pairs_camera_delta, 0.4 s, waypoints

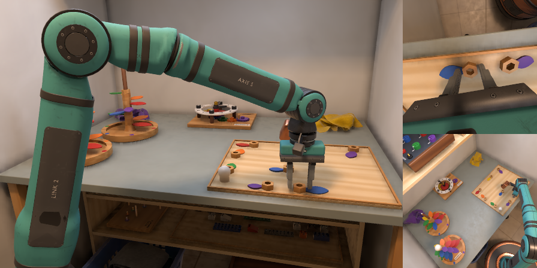R 272 137 910, 4 95 31, -99 -1 16, 42. Base. Camera 456, -4 -95 -31

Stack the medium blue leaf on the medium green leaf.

position x=+0 y=+2 z=+1 rotation rx=+0.0 ry=-0.2 rz=+0.5 grip=-12 | base forward=+0 left=+0 turn_left=+0.0
